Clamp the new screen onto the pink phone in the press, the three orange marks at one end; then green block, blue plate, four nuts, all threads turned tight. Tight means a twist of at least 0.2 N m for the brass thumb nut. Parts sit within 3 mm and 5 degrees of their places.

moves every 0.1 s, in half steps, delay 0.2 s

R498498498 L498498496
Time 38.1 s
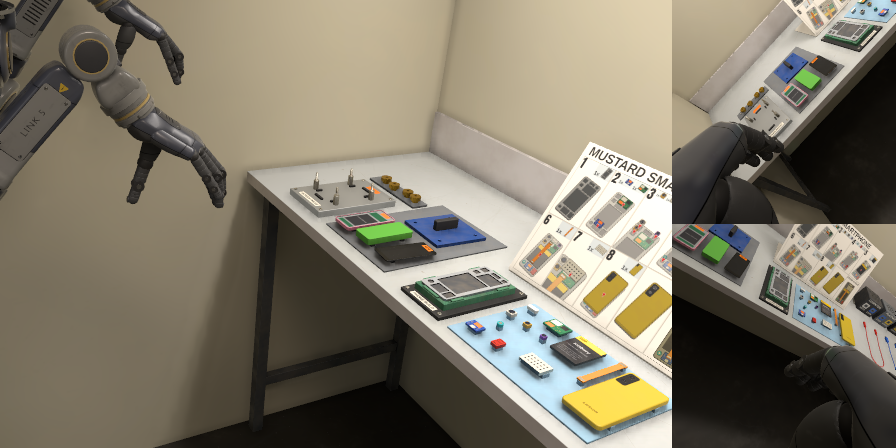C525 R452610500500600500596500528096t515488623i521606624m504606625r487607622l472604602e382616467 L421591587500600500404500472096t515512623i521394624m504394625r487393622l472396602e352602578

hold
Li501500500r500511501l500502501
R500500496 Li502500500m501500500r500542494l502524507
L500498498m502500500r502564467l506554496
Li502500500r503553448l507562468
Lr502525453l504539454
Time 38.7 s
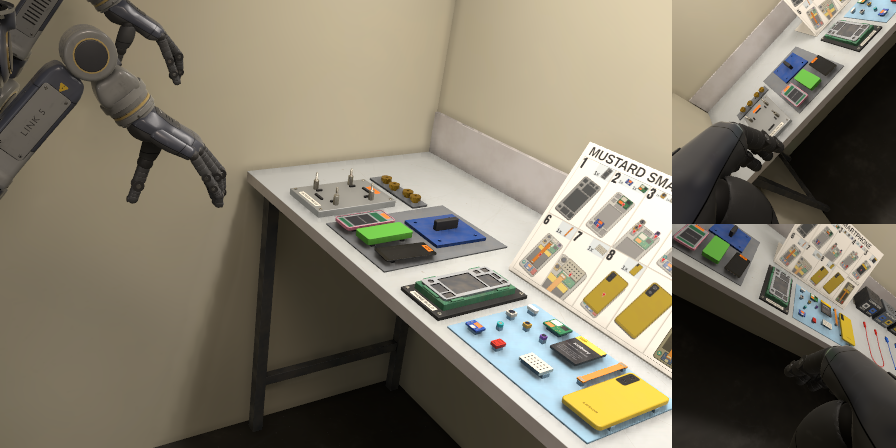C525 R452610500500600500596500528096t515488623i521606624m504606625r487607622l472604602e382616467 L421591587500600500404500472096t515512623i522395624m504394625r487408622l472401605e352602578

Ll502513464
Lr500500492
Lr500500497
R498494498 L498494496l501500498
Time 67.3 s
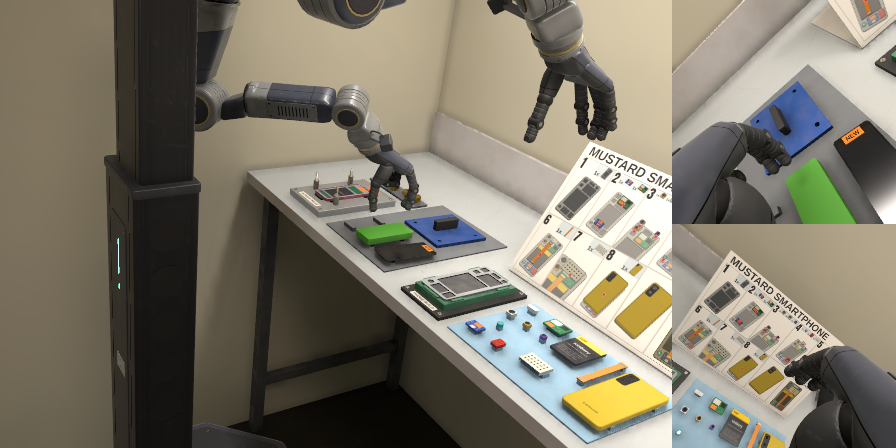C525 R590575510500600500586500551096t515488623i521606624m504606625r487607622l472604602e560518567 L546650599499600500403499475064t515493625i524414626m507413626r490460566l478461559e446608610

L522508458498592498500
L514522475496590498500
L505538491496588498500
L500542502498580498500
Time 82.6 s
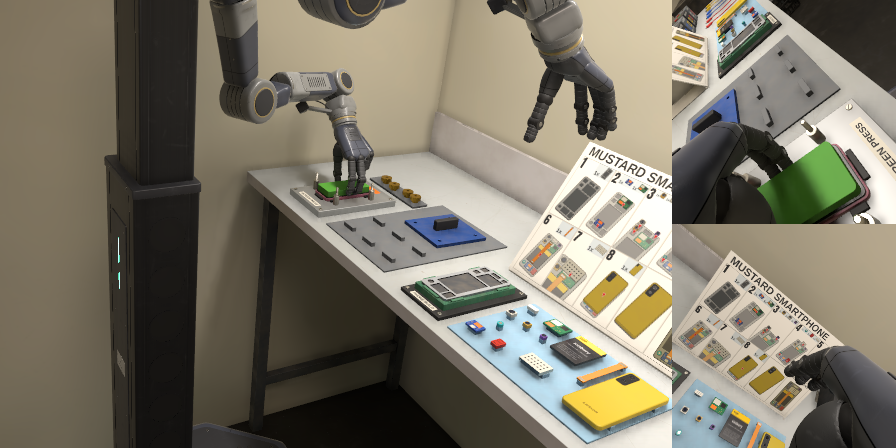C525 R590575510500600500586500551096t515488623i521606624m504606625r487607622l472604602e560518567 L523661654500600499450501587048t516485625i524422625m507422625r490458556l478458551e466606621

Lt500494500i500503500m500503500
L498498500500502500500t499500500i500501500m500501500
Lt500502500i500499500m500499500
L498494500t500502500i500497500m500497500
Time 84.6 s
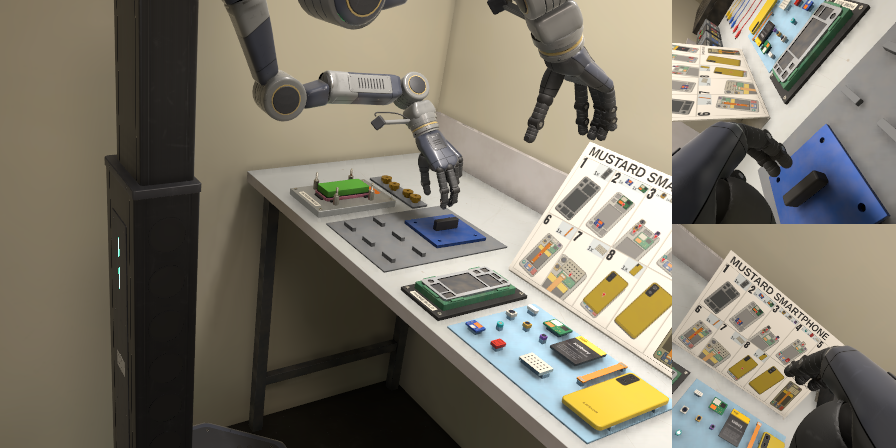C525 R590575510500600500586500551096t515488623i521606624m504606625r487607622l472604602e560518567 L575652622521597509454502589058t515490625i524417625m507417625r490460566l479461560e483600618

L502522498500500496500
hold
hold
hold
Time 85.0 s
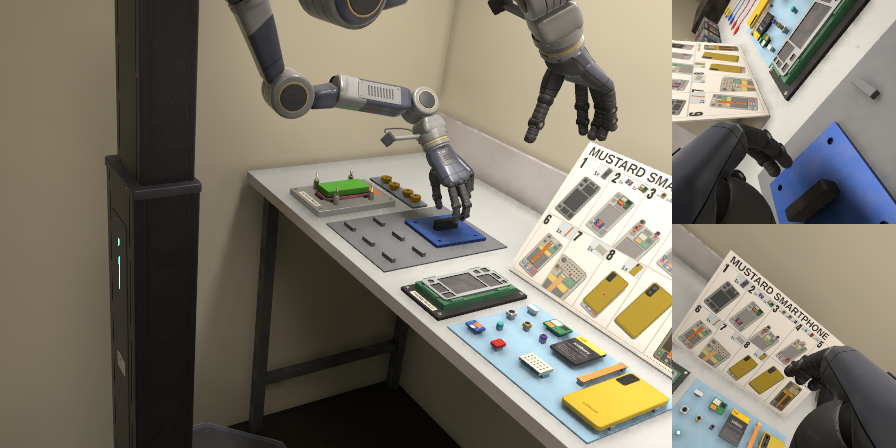C525 R590575510500600500586500551096t515488623i521606624m504606625r487607622l472604602e560518567 L578657620523597509454503589058t515490625i524417625m507417625r490460566l479461560e485600618

L498498500
hold
L498504500t500492500i500509500m500509500
L498516500t500488500i500512500m500512500
L498524500t500488500i500512500m500512500
L498526500t500489500i500512500m500513500
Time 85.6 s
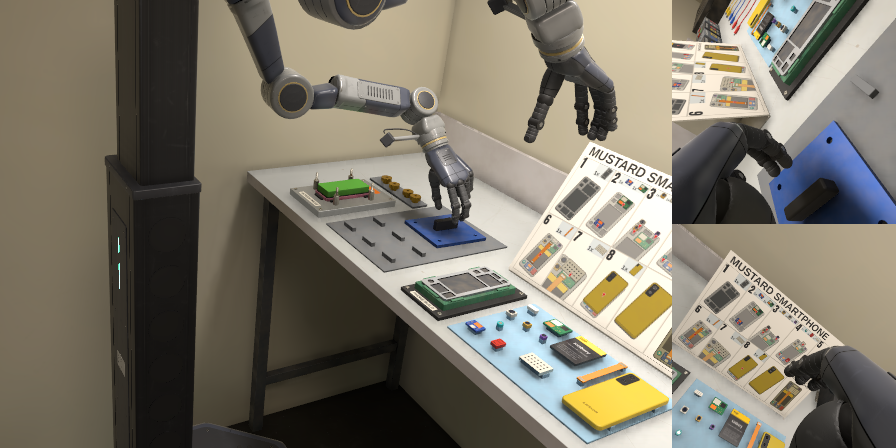C525 R590575510500600500586500551096t515488623i521606624m504606625r487607622l472604602e560518567 L578657620523597509454503589055t515489625i524418625m507418625r490460566l478461560e485600618

L496520500t500490500i500512500m500512500
Lt500490500i500512500m500513500
Lt500489500i500506500m500506500
Lt500496500i500505500m500504500
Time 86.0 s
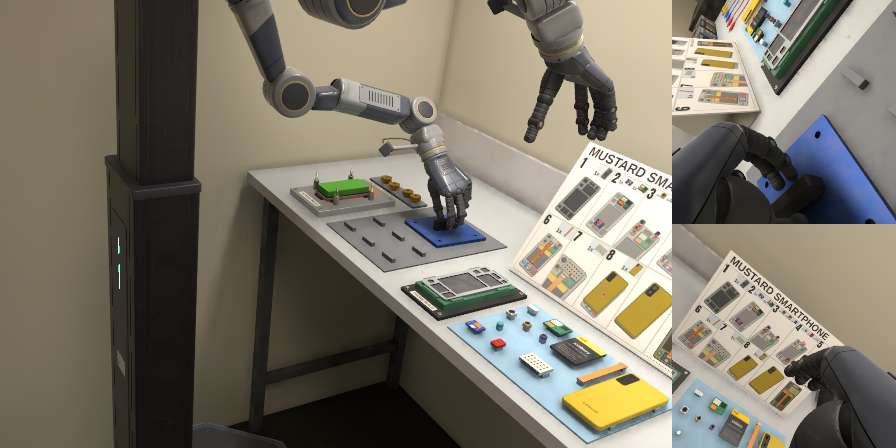C525 R590575510500600500586500551096t515488623i521606624m504606625r487607622l472604602e560518567 L578663620523597509454503589025t515474625i524434626m507435626r490460566l478461560e486599618

Lt500498500m499500500
Lt500494498i499504499m499505498r500500499l500500499
L498500500t501486495i498507497m499509496r500500497l501500497
Lt502482493i498509496m499511495
Lr500500497
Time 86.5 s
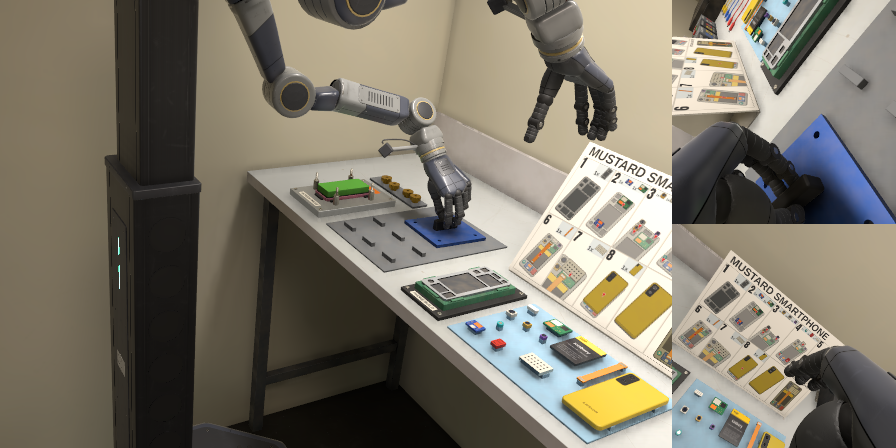C525 R590575510500600500586500551096t515488623i521606624m504606625r487607622l472604602e560518567 L578663620523597509454503589011t515468625i524441626m506441626r490460566l478461560e486599618

L498492500t502482494i498510497m500511496r500500497l501500497
L498482500
L498458500500500500500m500510496r500500497
L494432501t501481493r500500497l500500498
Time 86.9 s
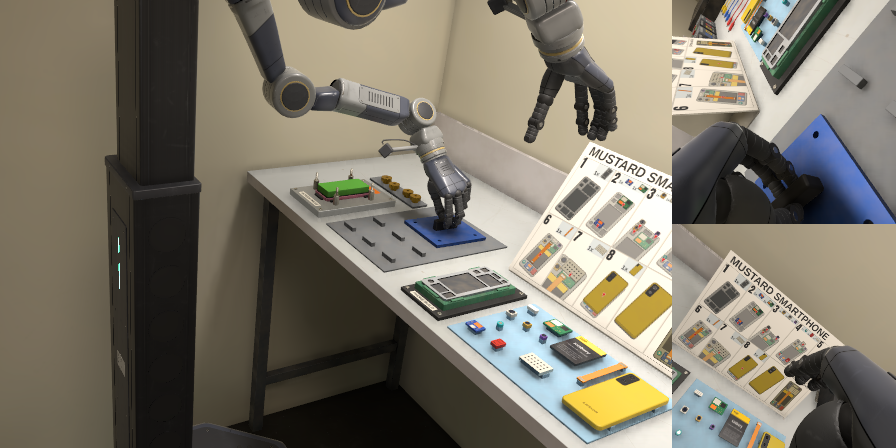C525 R590575510500600500586500551096t515488623i521606624m504606625r487607622l472604602e560518567 L578663620523597509454503589009t515466624i524442625m506443626r490460562l479461556e486599618

L477420510t500482494i499508497m499508496l500500498
L452426526500498500500t500484495r499499497l500499498
L431448538i499507497
L418474548500498500500t500485495m499507496l500499499
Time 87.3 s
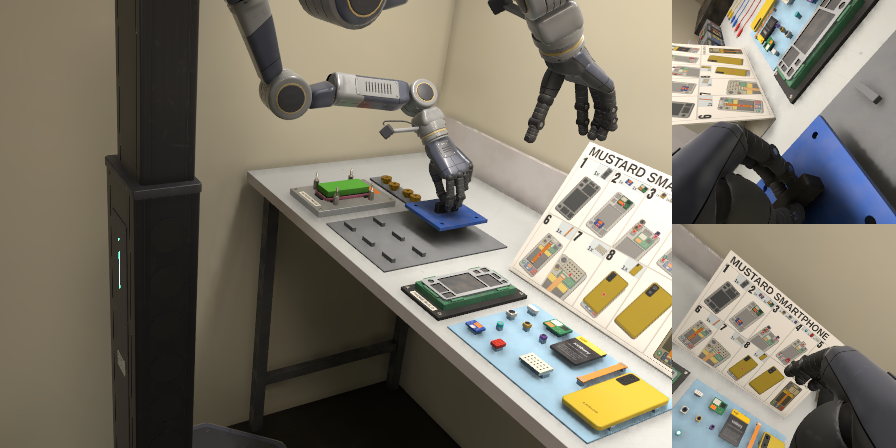C525 R590575510500600500586500551096t515488623i521606624m504606625r487607622l472604602e560518567 L576651621523597509454503589009t516467624i523443626m507443626r491460559l479461553e483601618

L412492550t500486496i499506498r500499499l500499499
L410498550498498502500t500485495
L410500550t500483494i499508497m499508496r500499499l500499499
L412500552500498500500t500482494r500499499
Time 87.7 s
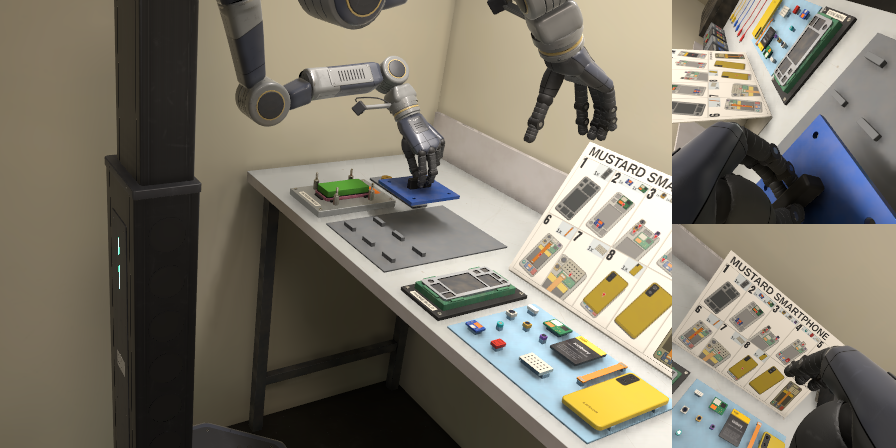C525 R590575510500600500586500551096t515488623i521606624m504606625r487607622l472604602e560518567 L560644631523597509453503588009t516467624i524443625m506443626r490459557l479460552e472605617

L412498552
L410498550500498500500i498508497m500509496r500499499
L412500548
L418504546500498502500t501482494
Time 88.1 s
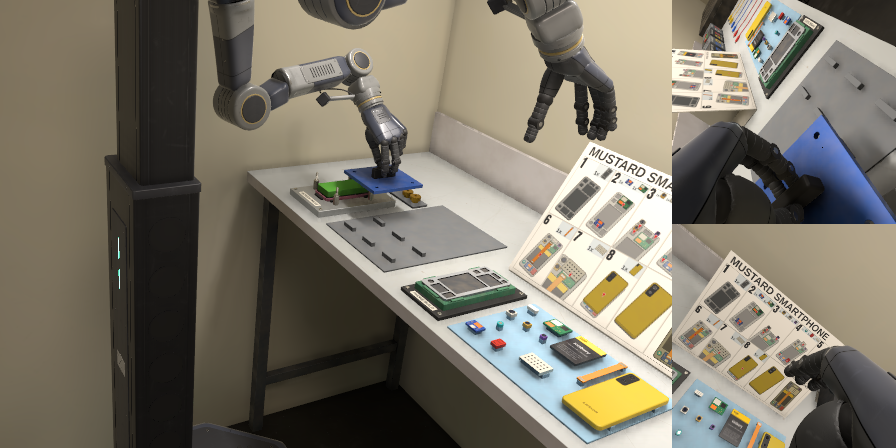C525 R590575510500600500586500551096t515488623i521606624m504606625r487607622l472604602e560518567 L540644643523597509451503587009t515467624i524443625m506443626r490458556l478459551e462608615

L437510536
L464518519
L487516507
L496506500
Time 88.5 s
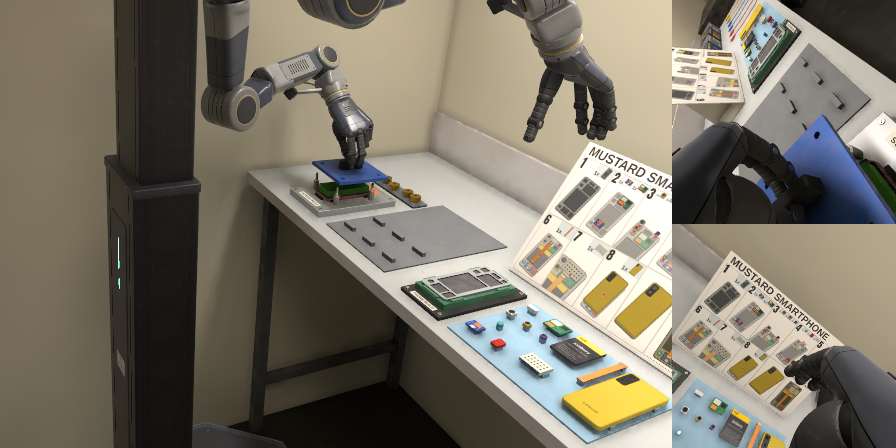C525 R590575510500600500586500551096t515488623i521606624m504606625r487607622l472604602e560518567 L523646653523597509450503586009t515467624i524443625m507443626r490457556l478459551e457608613

hold
hold
L500508498500500498500
L500520498500500496500
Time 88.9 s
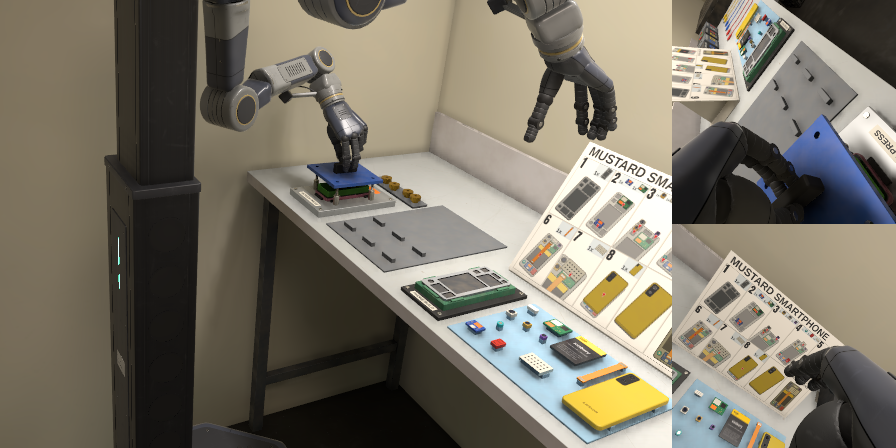C525 R590575510500600500586500551096t515488623i521606624m504606625r487607622l472604602e560518567 L522648654522597509450503587009t515467624i524443625m507443626r490457556l478459551e457608613

L498520500t501483494
L498512500
L498510498
L498510498
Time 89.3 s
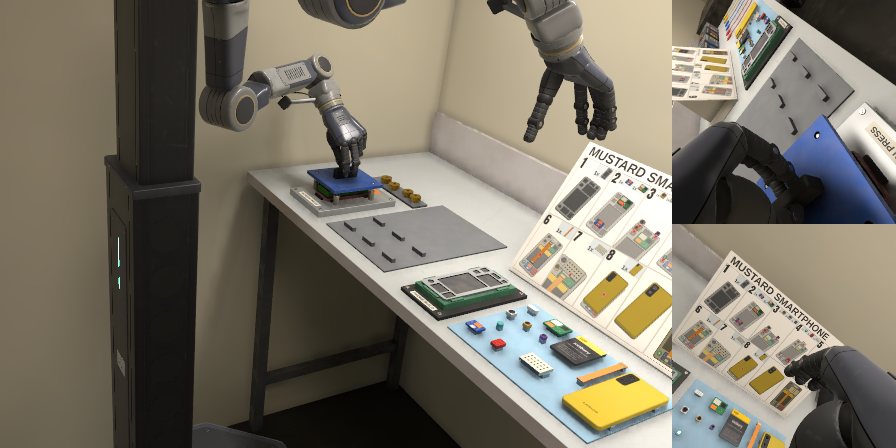C525 R590575510500600500586500551096t515488623i521606624m504606625r487607622l472604602e560518567 L522652654524597509450504587009t515467624i524443625m507443626r490457556l478459551e457608612

hold
hold
hold
L498498498t500491498i499504499m499505498
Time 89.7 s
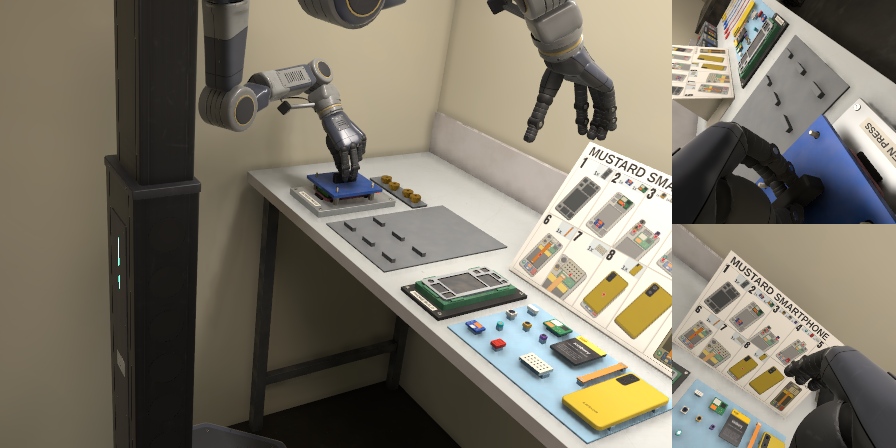C525 R590575510500600500586500551096t515488623i521606624m504606625r487607622l472604602e560518567 L522654654524597509450504587009t515467624i524443625m507443626r490457556l478459551e456608612

Lt500501500i500501500m500501500
Lt500502500i500498500m500498500
Lt500502500i500497500m500497500
Lt500503500i500496500m500496500
L498500500t500507500i500492500m500490500r500501502l500501501
Lt500514500i500485500m500484500r500502506l500502505
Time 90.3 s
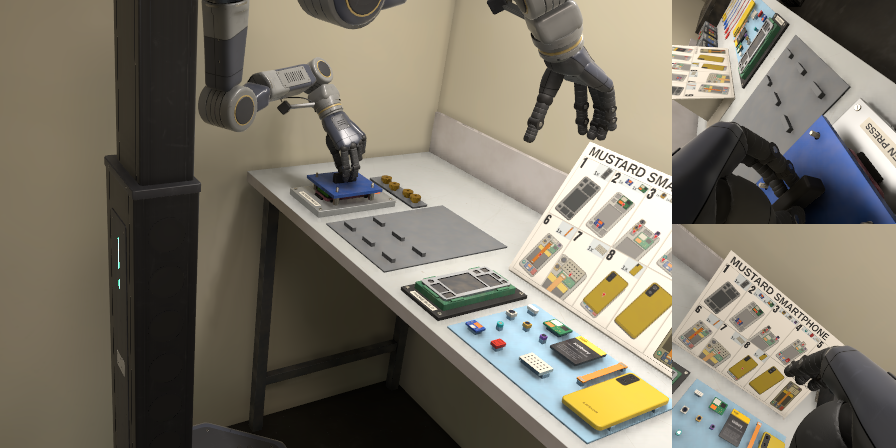C525 R590575510500600500586500551096t515488623i521606624m504606625r487607622l472604602e560518567 L522654653524597509450504587014t515470625i524441626m507441626r490457556l478459551e456608612

Lt500510500m500487499r500501504
Lr500501503
Lr500501505
Lm499499500l501500502
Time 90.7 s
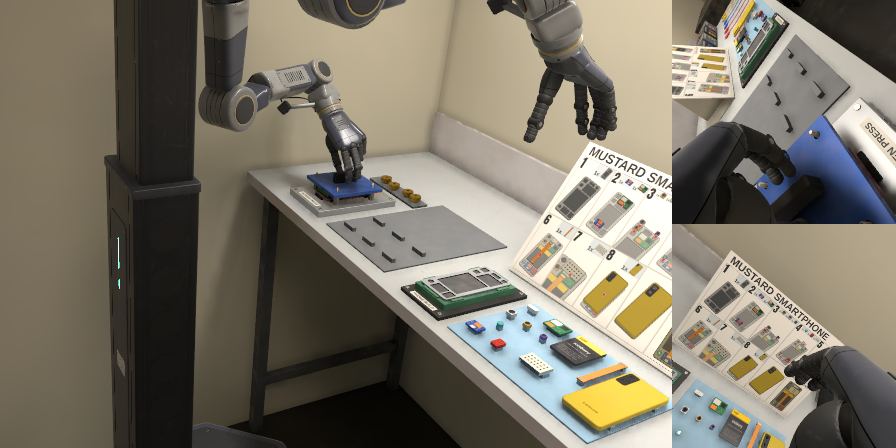C525 R590575510500600500586500551096t515488623i521606624m504606625r487607622l472604602e560518567 L522654654524597509450504587041t515481625i524426626m507425625r490459560l478461555e457608612

Lr500500504
hold
Lr500500501l500500502
L498492498
L498480498l500500502
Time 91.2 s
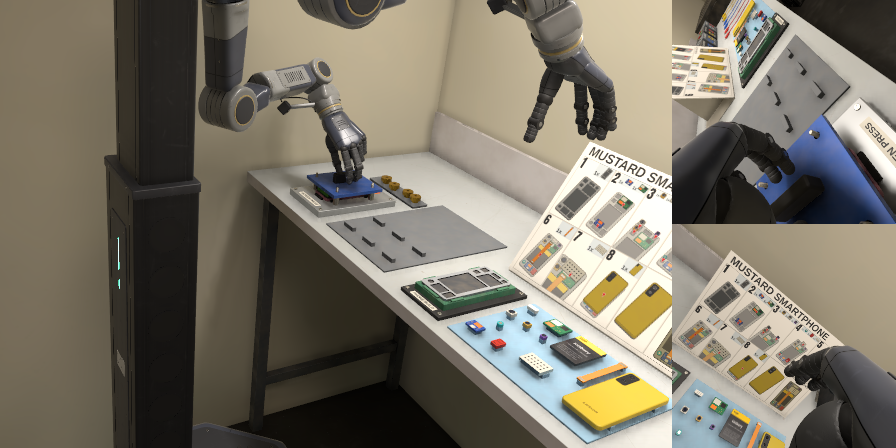C525 R590575510500600500586500551096t515488623i521606624m504606625r487607622l472604602e560518567 L522654654524597509450504587042t515482625i524425626m506424625r490460565l479461557e456608612

L498470500
L500466500
L510472501496490500500
L530486501490472501500
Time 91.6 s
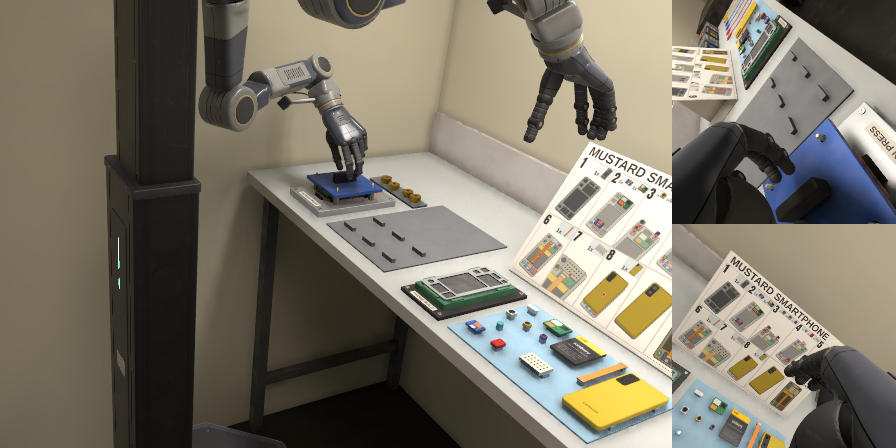C525 R590575510500600500586500551096t515488623i521606624m504606625r487607622l472604602e560518567 L522649654524597509450504587042t515482625i524425626m506424625r490460566l479461559e457608613

L557496505486448501500
L579498509482426504500
L593498510480414506500
L597498511480410506500
